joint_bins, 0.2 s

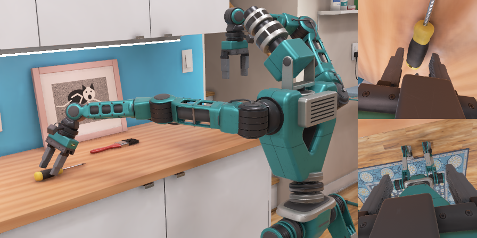R joints 143 21 -101 90 140 -99 69, 343 -50 298, 0 0 -100, 0 -100 0, 94. L joints 93 12 100 30 64 61 67, 616 583 35, 18 47 -86, -94 -16 -29, 46. Torso joints 161. Camera -796 1299 523, 72 -66 -22, -69 -73 -3

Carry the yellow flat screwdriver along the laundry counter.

128 128 128 128 128 128 128 255 124 134 128 117 128 128 134 125 128
